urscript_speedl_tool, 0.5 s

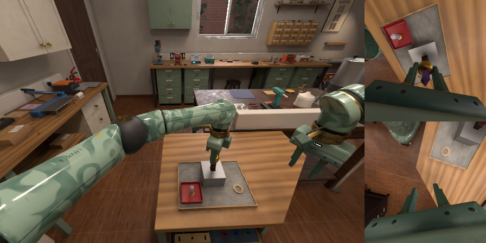R 358 353 277, -1 100 0, -53 0 85, 40. L 130 436 395, 1 100 -1, 48 1 88, 35. Base. Camera 580, 0 56 83, 100 0 0

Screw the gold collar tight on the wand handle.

speedl(in_tool([0.000, 0.000, 0.000, 0.00, 0.00, 0.00]), a=5) # right
rq_move(162) # right
speedl(in_tool([0.000, 0.001, -0.001, -0.01, -0.01, 2.26]), a=5) # left
rq_move(255) # left
set_base([0.000, 0.000, 0.000])
